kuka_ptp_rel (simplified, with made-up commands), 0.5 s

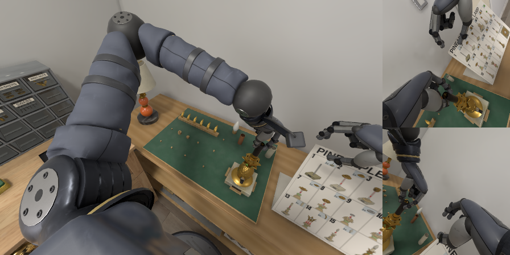R joints 113 62 -107 129 57 -27 48, 502 -94 328, 36 35 -86, 61 61 50, 39, tips 15 20 124, 24 74 125, 6 75 125, -10 40 66, -22 39 60. L joints 121 35 -110 126 73 -58 71, 455 44 266, 1 1 -100, -89 46 -1, 0, tips 5 -37 125, 26 -56 125, 7 -45 69, -10 -42 62, -22 -41 56. Torso joints 658. Base. Camera 112 51 612, 55 44 -71, 63 -78 0

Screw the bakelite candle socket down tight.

R: PTP_REL {A1 0.05, A2 0.11, A3 0.07, A4 0.21, A5 -0.08, A6 -0.12, A7 0.11}
R: GRIP(39.6)
L: PTP_REL {A1 0.10, A2 0.03, A3 0.04, A4 0.20, A5 -0.03, A6 -0.09, A7 0.16}
L: GRIP(10.9)
L: SET_thumb({thumb_x 0.2, thumb_y 21.8, thumb_z 3.3})
L: SET_index({index_x -1.1, index_y -21.8, index_z 3.9})
